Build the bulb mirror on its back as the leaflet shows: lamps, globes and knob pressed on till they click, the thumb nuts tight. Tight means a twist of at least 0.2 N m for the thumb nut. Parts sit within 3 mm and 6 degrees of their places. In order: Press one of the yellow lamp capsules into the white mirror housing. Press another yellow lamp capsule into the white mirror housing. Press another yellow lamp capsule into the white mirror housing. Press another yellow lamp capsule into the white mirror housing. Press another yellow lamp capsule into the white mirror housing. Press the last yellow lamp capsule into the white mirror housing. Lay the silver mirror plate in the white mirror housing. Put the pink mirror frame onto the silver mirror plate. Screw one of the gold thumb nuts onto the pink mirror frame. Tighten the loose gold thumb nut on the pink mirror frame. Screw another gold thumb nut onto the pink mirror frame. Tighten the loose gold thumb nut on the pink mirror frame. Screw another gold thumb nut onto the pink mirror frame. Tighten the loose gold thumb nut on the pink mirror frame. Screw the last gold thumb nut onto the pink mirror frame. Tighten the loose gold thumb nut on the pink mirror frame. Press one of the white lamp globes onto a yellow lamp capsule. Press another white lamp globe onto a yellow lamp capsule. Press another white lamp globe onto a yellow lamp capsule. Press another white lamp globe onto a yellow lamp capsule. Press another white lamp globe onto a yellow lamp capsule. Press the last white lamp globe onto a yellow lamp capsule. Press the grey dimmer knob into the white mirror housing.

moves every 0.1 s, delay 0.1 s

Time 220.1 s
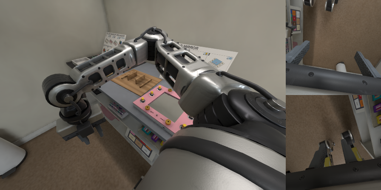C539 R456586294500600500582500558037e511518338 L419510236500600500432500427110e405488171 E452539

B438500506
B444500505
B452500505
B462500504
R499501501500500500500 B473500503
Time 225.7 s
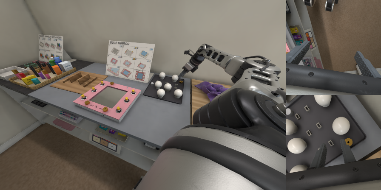C539 R576586415466589532570501571034e587535325 L419510236500600500432500427110e402487174 E452539

R511499509
hold
hold
hold
hold
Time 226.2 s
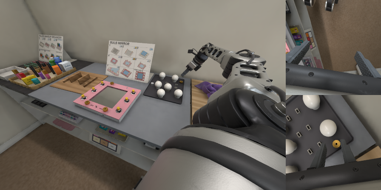C539 R578586417467589533570500571034e584534328 L419510236500600500432500427110e402487174 E452539

hold
R499500501
hold
hold
hold
R500492500
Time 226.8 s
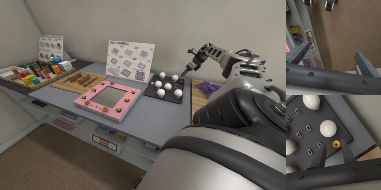C539 R578586417467589533570500571034e584534328 L419510236500600500432500427110e402487174 E452539

R500483500
R500472499
R500464499
R500460500
R499461501
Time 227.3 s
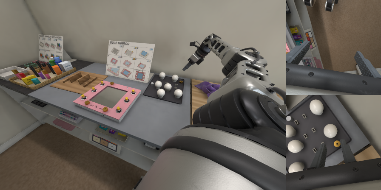C539 R578570417467588533570500571034e584532329 L419510236500600500432500427110e402487174 E452539

R499470500
R500480500500500500500
R500490500
hold
hold
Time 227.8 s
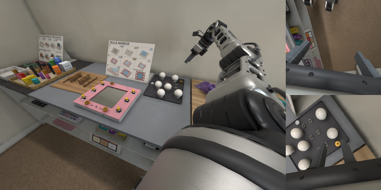C539 R578561417467588533570500571034e581529331 L419510236500600500432500427110e402487174 E452539

hold
B500500503
B499500511
R500500500 B498500524
R499500500 B497500536
L500500499 B496500547
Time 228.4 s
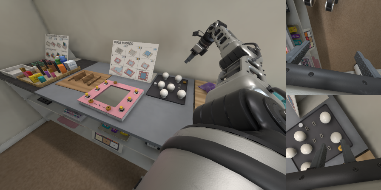C539 R578561417467588533570500571034e581529331 L419510236500600500432500427110e402487174 E452539

R499500501 B495500557
R499499500 L500500499 B495500565
R498499500 B495499572
B494499576
B493499578
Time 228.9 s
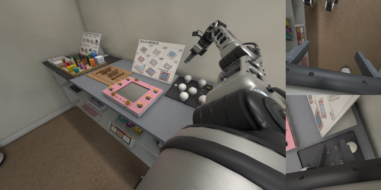C539 R577561417467588533570500571034e581529331 L419510236500600500432500427110e402488174 E452539

B494500577
R500500500 B494500575
B494500571
B495500566
B496500558
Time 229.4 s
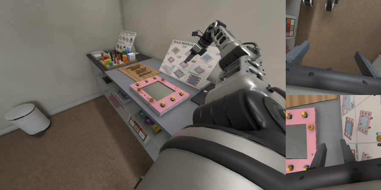C539 R577561418467588533570500571034e581529331 L419510236500600500432500427110e402488174 E452539

R501500500 B496499548
B497499536
B498500524
R501500500 L500500501 B499500512
R502500499 B499500499
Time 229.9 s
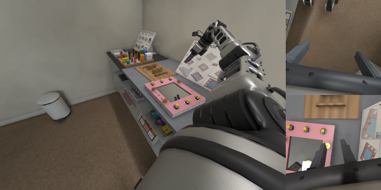C539 R578561417467589533570500571034e581529331 L419510236500600500432500427110e403488174 E452539

B499500486
B498500473
R501500500 L500500501 B497500461
B495501450
R502500500 B494501440
